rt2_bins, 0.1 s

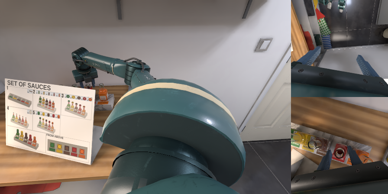R 528 -636 995, 25 -23 -94, -68 -74 0, 47. L 459 189 1254, 0 0 -100, 0 100 0, 110. Base. Head -76 36. Camera 51 -85 1398, 20 -78 -59, -97 -25 0

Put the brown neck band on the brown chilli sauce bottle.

0 128 128 131 128 128 128 145 128 128 128 128 128 128 0 128 128 128 128 128
